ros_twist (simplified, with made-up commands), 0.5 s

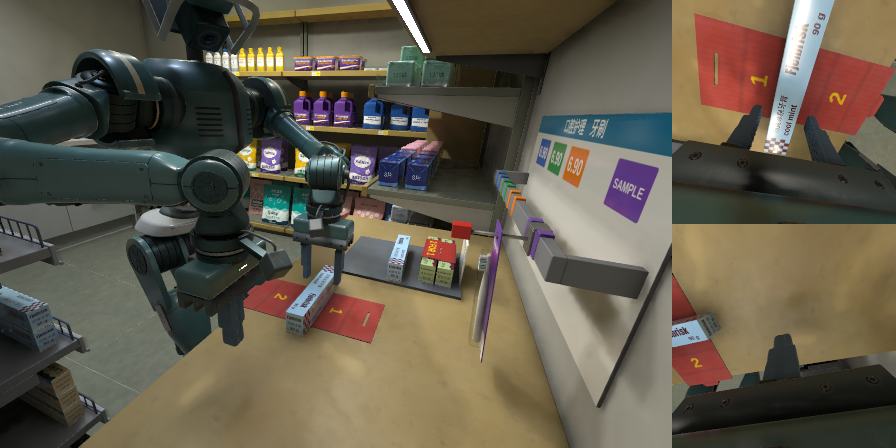R 456 -345 89, -1 1 -100, 13 -99 -1, 0. L 454 -101 59, 0 -1 -100, -99 -13 0, 56. Base. Camera 720 -580 372, -42 84 -34, 89 46 4

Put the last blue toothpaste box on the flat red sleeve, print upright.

right_twist: {linear: {x: 0.000, y: 0.000, z: 0.000}, angular: {x: 0.00, y: 0.00, z: 0.00}}
right_gripper: {position: 0.003}
left_twist: {linear: {x: 0.085, y: 0.171, z: 0.087}, angular: {x: 0.00, y: 0.00, z: 0.00}}
left_gripper: {position: 0.056}
cmd_vel: {linear: {x: 0.000, y: 0.000}, angular: {z: 0.000}}
